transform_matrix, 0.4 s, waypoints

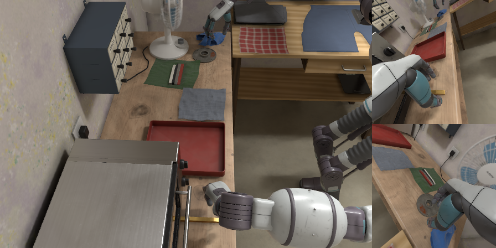R 661 -379 934, 0 -1 -100, 89 45 0, 47, tips 21 24 153, 30 92 155, 6 92 155. L 648 563 883, 1 0 -100, -44 90 0, 62, tips 21 -17 154, 29 -99 154, 6 -99 154. Base. Camera 677 1075 1855, 8 -67 -74, -100 -7 -4
right matrix: -0.452 0.892 -0.001 0.661 0.892 0.452 -0.009 -0.379 -0.008 -0.005 -1.000 0.934; gripper: 0.047; thumb: 0.021 0.024 0.153; index: 0.030 0.092 0.155; middle: 0.006 0.092 0.155
left matrix: -0.900 -0.436 0.008 0.648 -0.436 0.900 0.000 0.563 -0.008 -0.004 -1.000 0.883; gripper: 0.062; thumb: 0.021 -0.017 0.154; index: 0.029 -0.099 0.154; middle: 0.006 -0.099 0.154
base: 0.000 0.000 0.000

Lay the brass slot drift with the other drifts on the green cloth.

right matrix: -0.452 0.892 -0.001 0.661 0.892 0.452 -0.008 -0.380 -0.007 -0.005 -1.000 0.934
left matrix: -0.900 -0.435 0.002 0.674 -0.435 0.900 0.018 0.575 -0.009 0.015 -1.000 0.863; thumb: 0.021 -0.016 0.154; index: 0.029 -0.100 0.154
